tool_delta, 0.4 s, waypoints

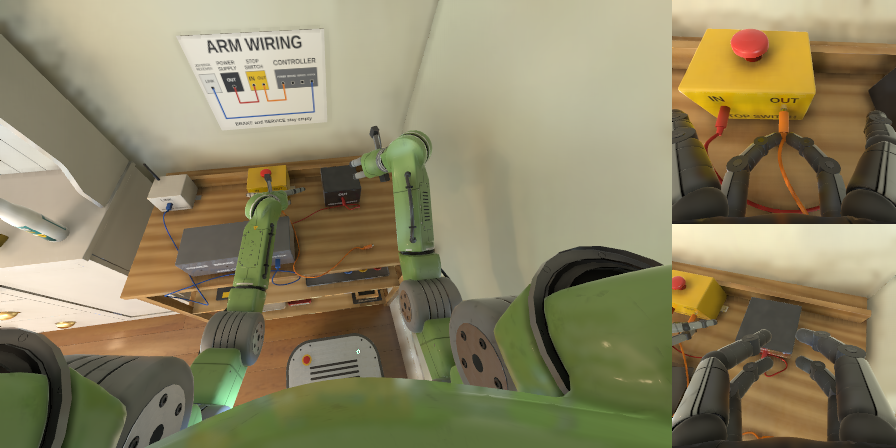R 88 506 533, -26 74 62, 92 0 39, 27, tips 18 -21 147, 18 21 147, -18 21 147, -18 -21 146. L -217 660 541, -9 67 74, 99 -1 13, 126, tips 18 94 136, 18 -104 128, -18 -9 147, -18 9 147. Base. Camera 721, 0 85 53, 100 0 0

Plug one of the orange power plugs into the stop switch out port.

R500500500500500500501t500500500i500500500m500499500r500500501 L505499503t500500501i500498498m500501500r500498500 B500500500
